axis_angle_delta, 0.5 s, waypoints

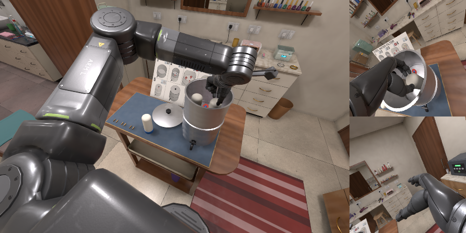R 282 -369 1372, 75 60 -30, 67 -68 32, 96, tips 15 -12 123, 21 106 124, 4 106 125, -13 107 122, -28 104 102. L 507 119 1115, 1 -1 -100, -89 -46 0, 30, tips 15 -24 124, 23 -69 126, 6 -69 125, -10 -40 66, -21 -39 60. Base. Head 30 48. Camera 59 71 1472, 58 32 -75, 50 -87 2

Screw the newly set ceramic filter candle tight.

right position: 0.1 0.0 0.0; rotation: -0.66 0.44 0.61 0.1; thumb: 0.0 0.0 0.0; index: 0.0 0.0 0.0; ring: 0.0 0.0 0.0
left position: 0.0 0.0 -1.0; rotation: 0.01 0.02 1.00 38.5; gripper: 3.0; thumb: 0.0 0.0 0.1; index: 0.0 0.0 0.0; middle: 0.0 0.0 0.0; ring: 0.0 0.0 0.0; little: 0.0 0.0 0.0
base: 0.0 0.0 0.0
